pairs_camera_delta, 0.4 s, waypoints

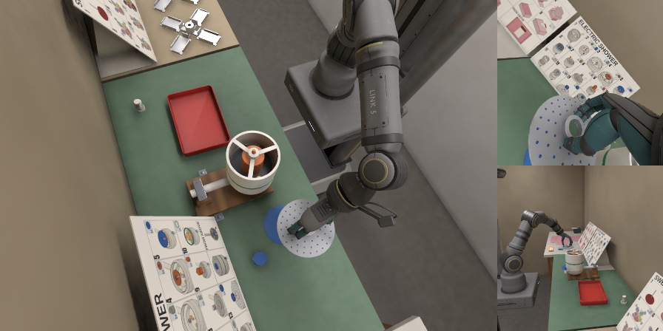R 128 133 626, -5 37 93, -89 41 -21, 33, tips 12 16 104, 20 62 105, 6 62 105. Base. Camera 804, 5 -38 -92

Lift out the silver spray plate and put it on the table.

position x=+48 y=+104 z=+56 rotation rx=+0.3 ry=-5.1 rz=-12.2 grip=-15 thumb thumb_x=+1 thumb_y=+21 thumb_z=-5 index index_x=-1 index_y=-9 index_z=-2 middle middle_x=-1 middle_y=-9 middle_z=-3 | base forward=+0 left=+0 turn_left=+0.0
